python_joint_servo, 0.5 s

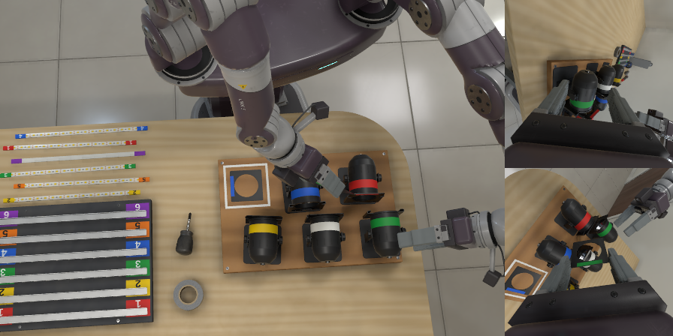R joints -17 9 22 136 -49 -25 123, 363 -21 184, 36 45 -82, 70 44 56, 69. L joints 12 62 24 50 -132 -81 -51, 518 123 98, -20 -80 -57, -14 -55 82, 74. Torso joints 744. Base. Camera 581 -241 1203, -27 10 -96, 32 95 1
right.servo_j([-0.295, 0.150, 0.377, 2.380, -0.862, -0.441, 2.150])
right.gripper.move(0.069)
left.servo_j([0.217, 1.078, 0.417, 0.878, -2.306, -1.415, -0.889])
left.gripper.move(0.074)
torso.move(0.744)
base.move(0.000, 0.000, 0.000)

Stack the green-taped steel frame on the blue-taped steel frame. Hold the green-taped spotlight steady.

right.servo_j([0.420, 0.487, 0.384, 2.444, -1.503, -0.894, 2.458])
right.gripper.move(0.058)
left.servo_j([0.218, 1.079, 0.416, 0.878, -2.308, -1.416, -0.889])
